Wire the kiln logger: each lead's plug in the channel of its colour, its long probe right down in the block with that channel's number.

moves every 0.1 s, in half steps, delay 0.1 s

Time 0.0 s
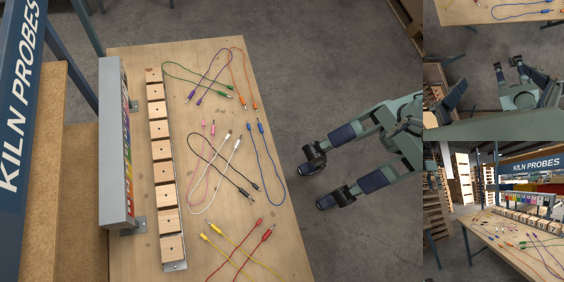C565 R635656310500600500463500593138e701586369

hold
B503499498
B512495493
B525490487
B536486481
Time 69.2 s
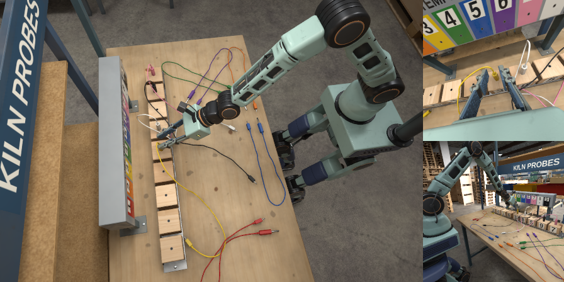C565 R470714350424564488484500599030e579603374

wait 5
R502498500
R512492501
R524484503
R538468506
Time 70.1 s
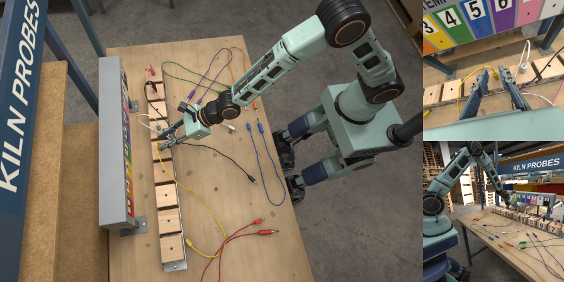C565 R470714350424564488484500599030e580602374

R552456508
R564440509500500498500
R572432507502500496500
R576438493502500490500
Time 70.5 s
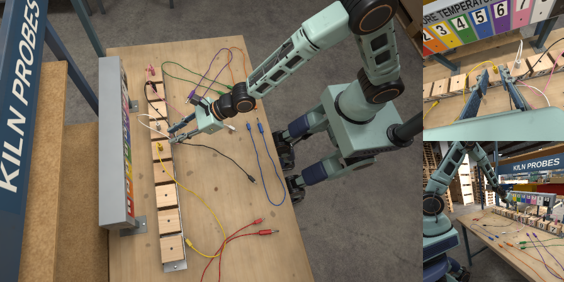C565 R482704352424564488484500599030e591593375

R575452479503500484500
R559478469503502480500
R542496462503502480500
R532504461503500480500
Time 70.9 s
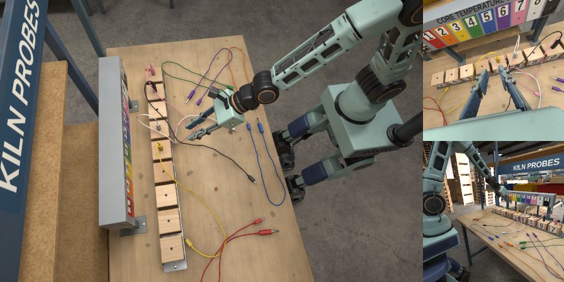C565 R496694350430570489484500599030e608584369

R530504463503500482500
R542514448505502474500
R557524421506502460500
R564532403508502452500
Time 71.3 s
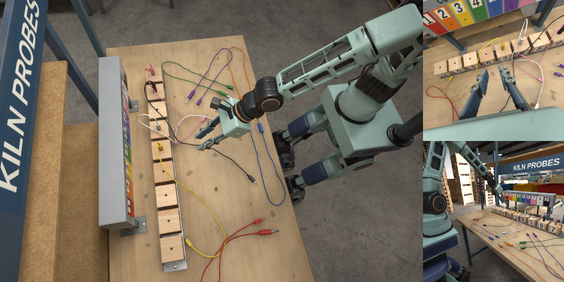C565 R505695339444582491485501599030e613585355

R566536403508504450500
R568540403508504448500
R568544401506502450500
R566550403506502450500
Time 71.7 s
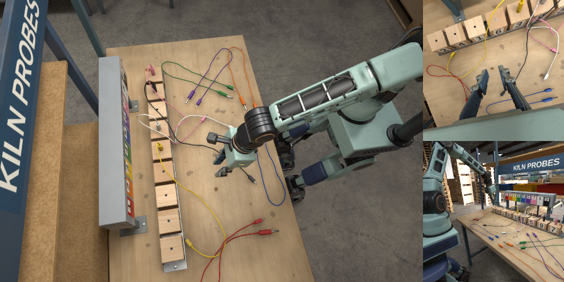C565 R520702319477597497488500599030e610593339

R566552405506502448500
R564554405504502448500
R564556407502502448500
R562560411502502450500
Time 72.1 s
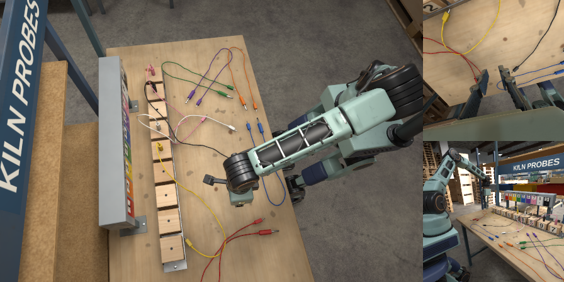C565 R534713298515599503489499599030e598610327

R558562415502502454500
R549560430500504462500
R536558448499504472500
R521548469499502482500
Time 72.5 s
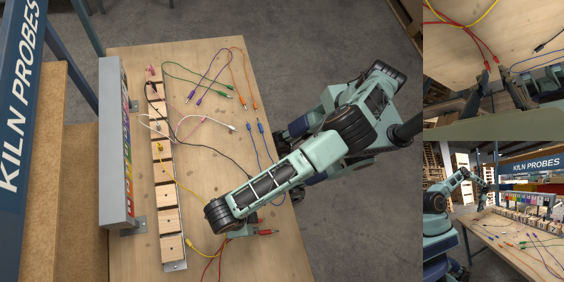C565 R547726280547588506490499600030e584635320

R509534486
R502520496498502496500
R500508500
hold
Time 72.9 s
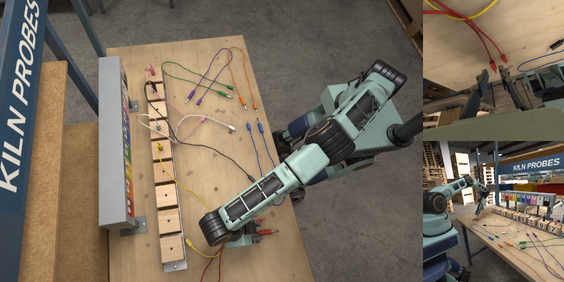C565 R550733275554584505491500600030e580646319

R500500498
hold
hold
hold
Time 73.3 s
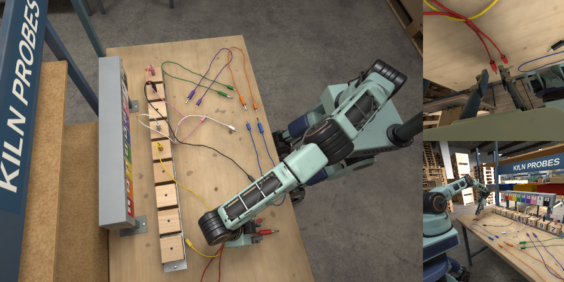C565 R550734275555584505491500600030e580647319

R510508502
R522520501500498500500
R532530501
R536538500
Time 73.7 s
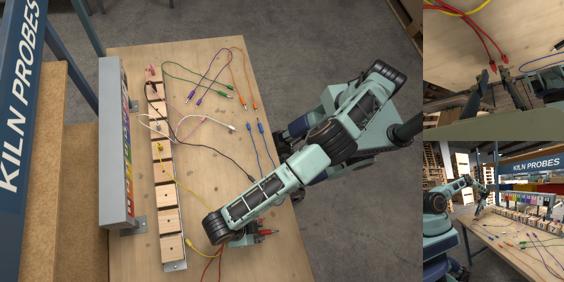C565 R553737275555584505491500600030e581645318

R526538501
R514532501e513508487
R506522502e508508492
R502512500
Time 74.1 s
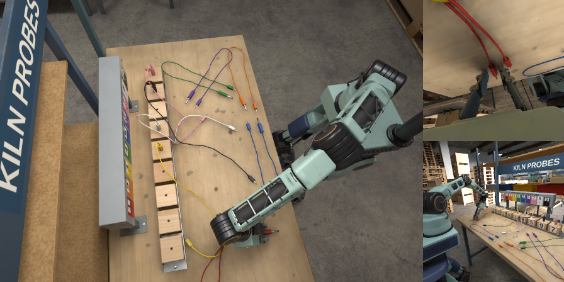C565 R558744276554584505491500600030e584645316

R500506500
hold
hold
R500506500500500502490
R500506500500500502490
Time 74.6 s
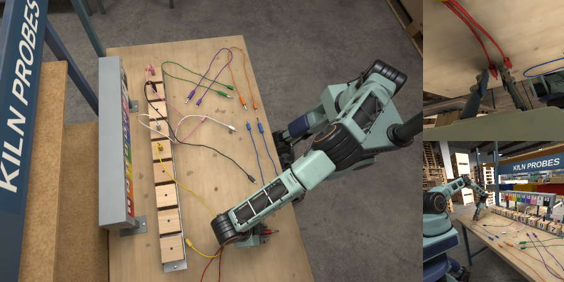C565 R558745276555584505491500600030e584645315

R500506500500500500490
R500506500500500500475
hold
R500504498
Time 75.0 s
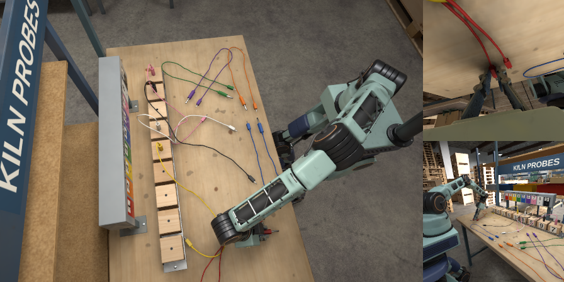C565 R558745276554584505491500600017e584645315

hold
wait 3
R500490498
R500474498
R500446502
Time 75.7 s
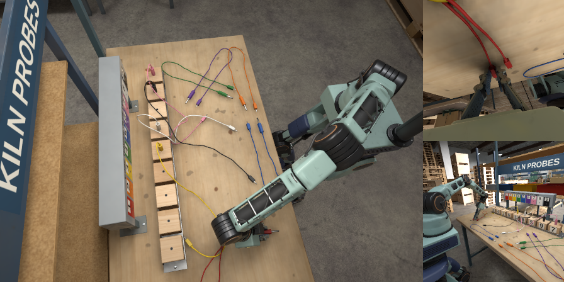C565 R558745276554584505490500600016e584644315

R498424508500500502500
R495414524500498510500
R492414544499498522500
R487424571498498536500
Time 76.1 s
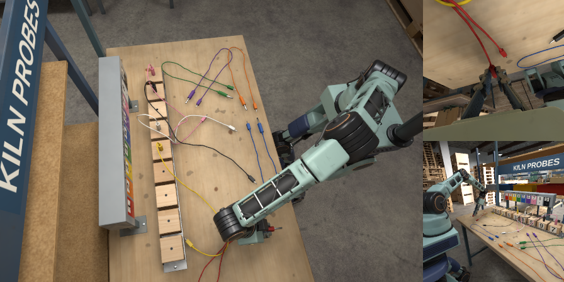C565 R557730278551586505490500600016e588632318

R482434591496498546500
R470442599496496554500e601376558
R454446596496496558500e597398564
R436444583497498558500e581420565
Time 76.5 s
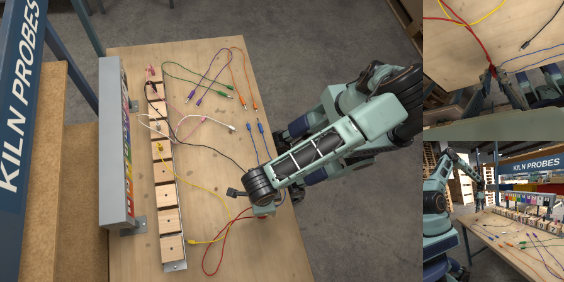C565 R553715296520598501489501599016e606603328

R419444568496498558500
R404444552495498560500
R398446538495498560500
R391452523495498560500
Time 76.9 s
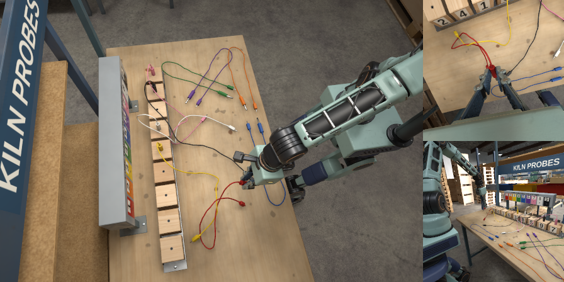C565 R537703312477597496487501599016e621588342

R384462507493498560500
R380474491493498560500
R377484479493498558500
R375494473492498550500
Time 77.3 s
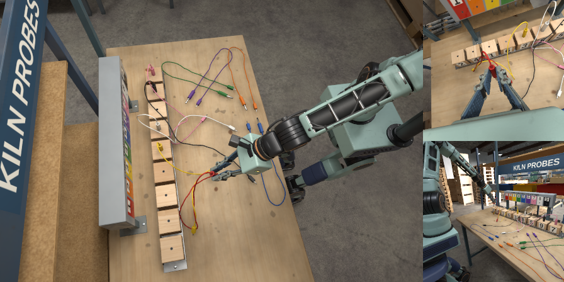C565 R513695314438578491485500599016e623589340

R375504471494498540500
R387524477497498524500
R405542480499498514500
R431558487
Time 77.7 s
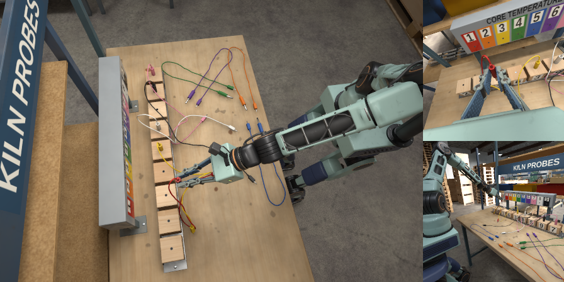C565 R487696309419557487484500599016e611601327

R458568492498500502500
R478566495
R492558498
R498542500
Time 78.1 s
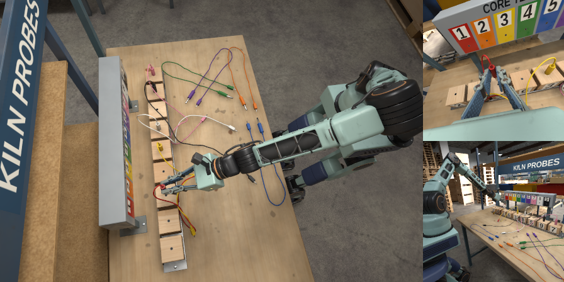C565 R476709307417554487484500599016e600613322

R500526500
R500512500
hold
R500502498
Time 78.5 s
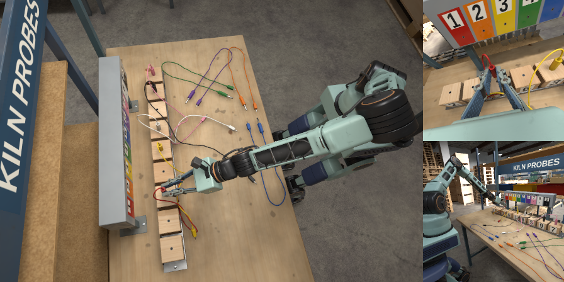C565 R476715307417554487484500599016e597617320

hold
hold
hold
hold
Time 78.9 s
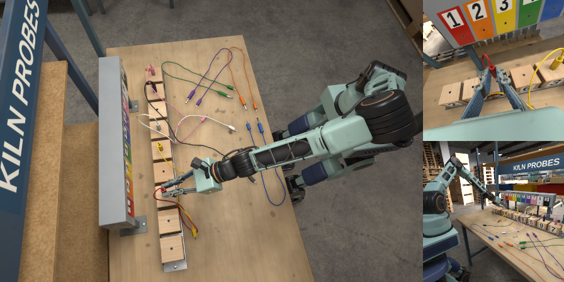C565 R476715307417555487484500599016e597617320

R500504500
R502508500
R502510500
R500512500
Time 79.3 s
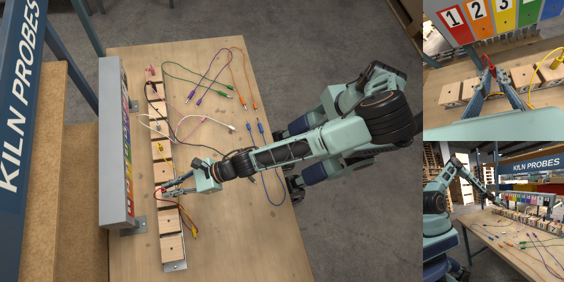C565 R476716307417555487484500599016e597617320

R500516500
R500514500
R500510500
R500506500
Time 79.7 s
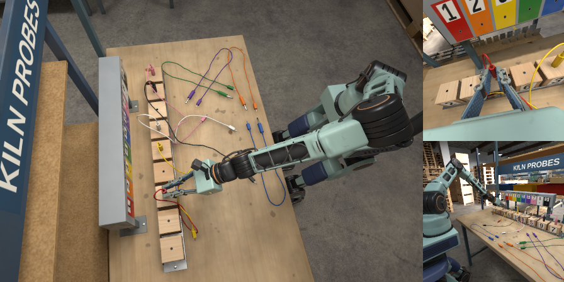C565 R476719307417554487484500599016e596619319

hold
hold
R500514500
R500528500
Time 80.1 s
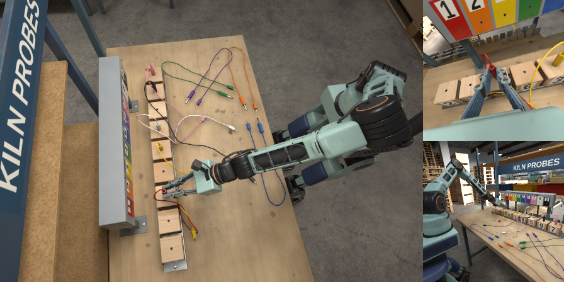C565 R476720307417554487484500599016e596620319

R498542500
R496546500
R496548500
R496534500
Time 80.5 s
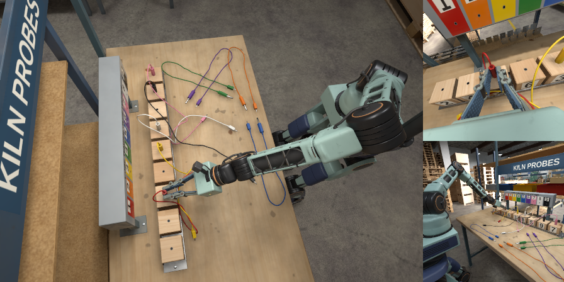C565 R476725307416553486484500599017e594625317

hold
hold
R498522500
R500512500
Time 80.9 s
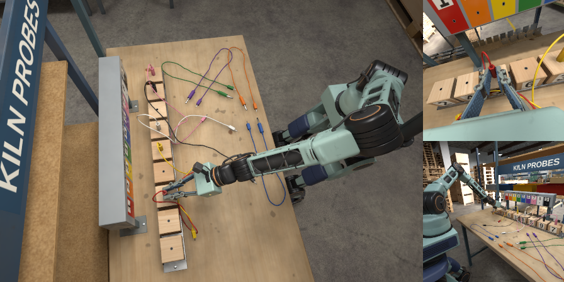C565 R476725307416552486484501599016e594626316

R502504500
R502496502
R504494502
hold
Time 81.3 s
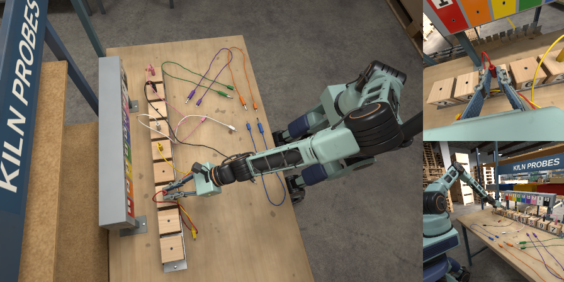C565 R476725307417554487484500599016e594624317

hold
R502494500
hold
hold
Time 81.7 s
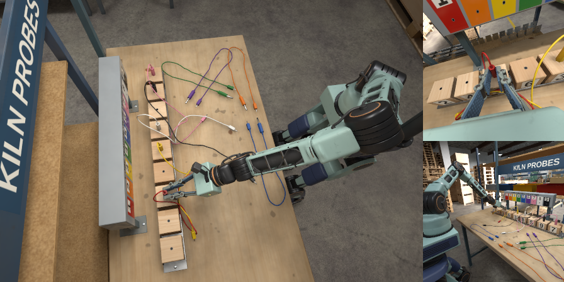C565 R476725307417555487484500599016e594623318

hold
hold
hold
hold
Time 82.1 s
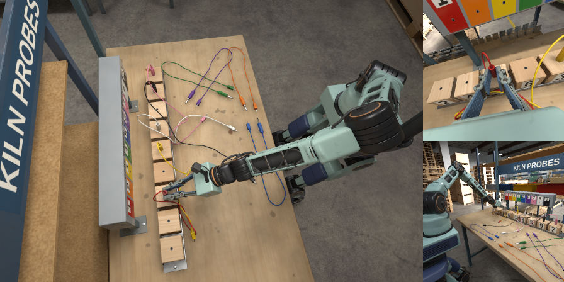C565 R476725307417555487484500599016e594623318

R502494502500500500510
R504494502
R506494502500500500509
R512492501
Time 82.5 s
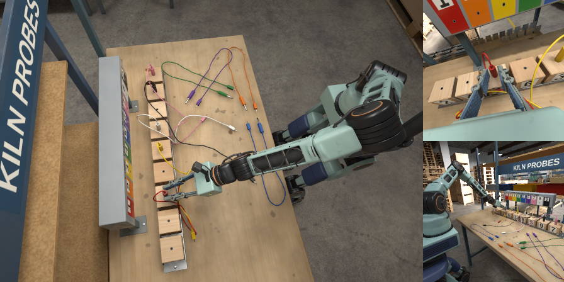C565 R477724307417555487484500599027e595623318

R522484503
R540466506
R556452508
R569436513500498500500
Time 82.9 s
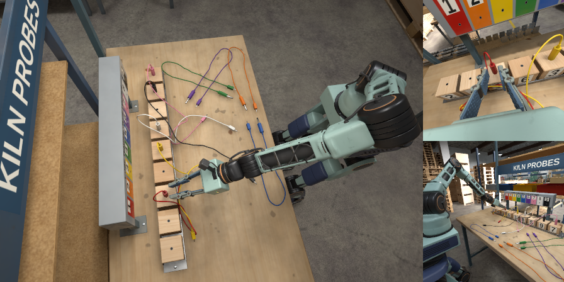C565 R483719308417555487484500599027e599618318

R577426517502496496503
R581434529503490488500
R580450539505480478500
R560474535505478478500
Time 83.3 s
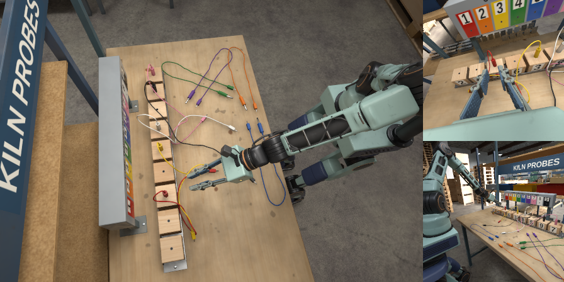C565 R501705313422560483478500598027e612600328

R535490525505484484500
R523504515505486486500
R519502517505486486500
R519502521503488486500
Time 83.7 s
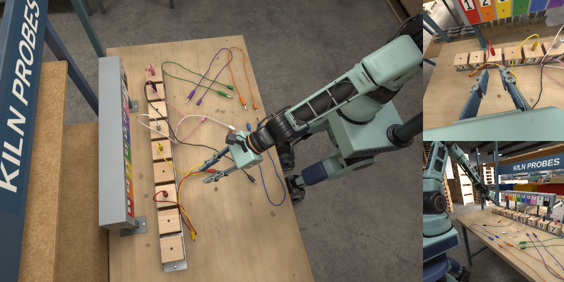C565 R508703317431568476467499594030e611589348

R521502517503488486500
R521504515505486486500
R519500517505486488500
R517502519505488488500
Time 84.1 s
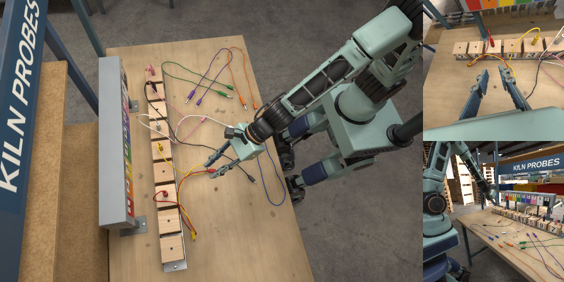C565 R513704322442577473457500590030e608585362

R517504517506488490500
R517504515506486490500
R519504515505486488500
R517504517505486488500
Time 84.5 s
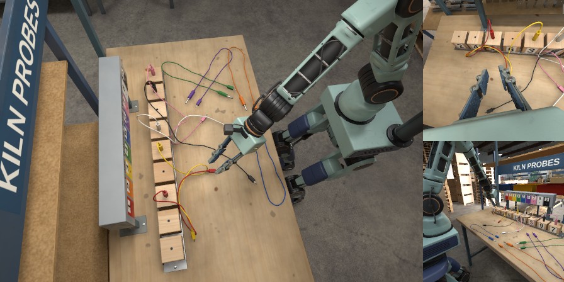C565 R517704326451582471448499586030e605585377

R519506515507488488500
R519504515507488488500
R519504515505486488500
R527508527511478483500e488510537
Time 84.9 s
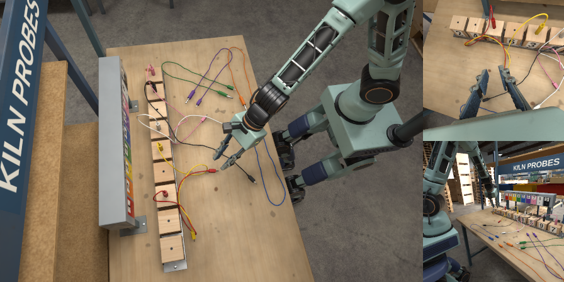C565 R521705329461588472440499580030e602587388

R552516546527462471500e482516539
R573522561538450464500
R577528567544446464500
R577532565549446468500
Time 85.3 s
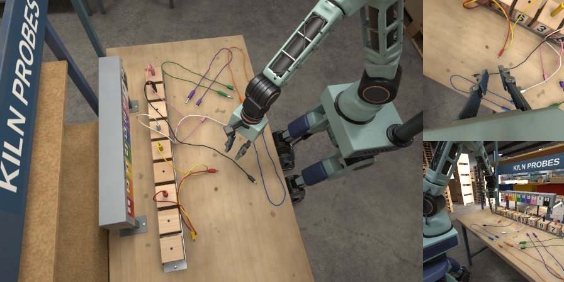C565 R533709340488598485419499559030e598590396

R581538563553446474500
R581540563555446480500
R581542563557446486500
R581544561558446492500e473514437
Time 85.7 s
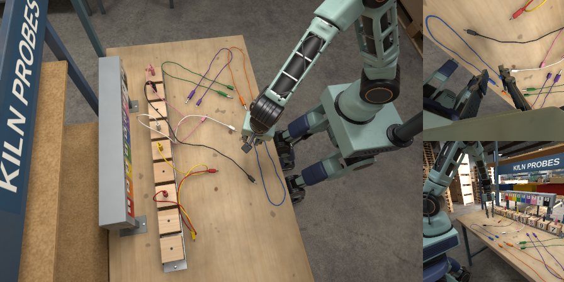C565 R550717354505597522402500522030e593592390

R579548559556448498500e469520431
R568550551548454502500e465528427
R552550538536464504500e461536432
R535546527524476503500
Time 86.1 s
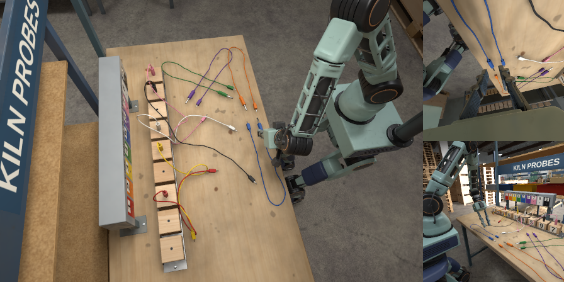C565 R564726365493584554401500488030e586596376

R519536513512488501500
R508524506
hold
R500502500500500500500
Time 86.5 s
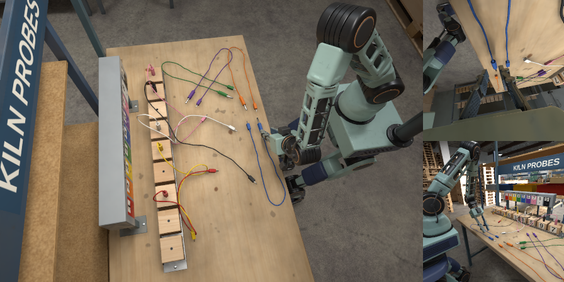C565 R569734369485577562403500477030e580603368

hold
hold
hold
R497510512500502500500
R491520524
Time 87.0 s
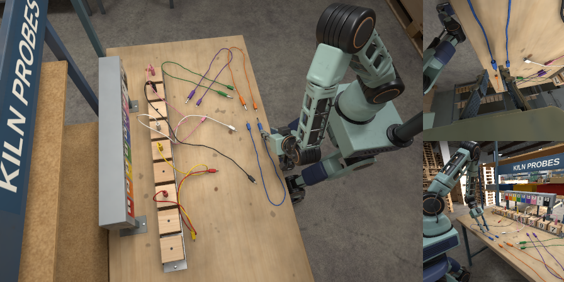C565 R569734369485577562403500477030e580603368

R488530537500502500500
R488536541500502500500
R491538532
R495534518
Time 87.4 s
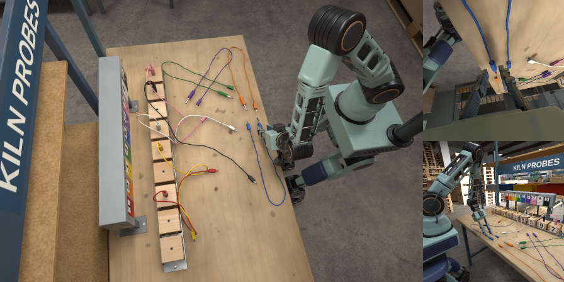C565 R567740376486577563402500479030e576607370

R498524506
R500514500
R500506500
hold
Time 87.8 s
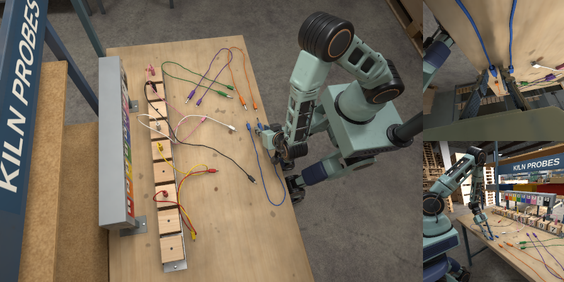C565 R566745378486576563402500479030e572611369

hold
R500504500498500500490
R500504500498500500490
R500504500500500500490
hold
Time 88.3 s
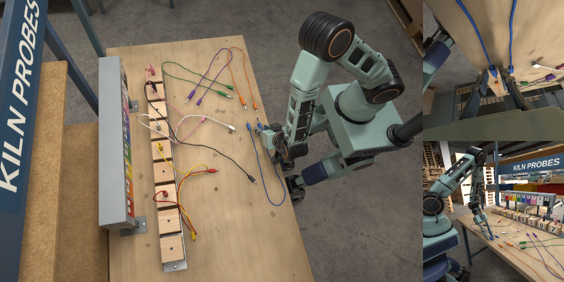C565 R566745378486576563402500479030e573611369

hold
hold
R500504500498500500475
hold
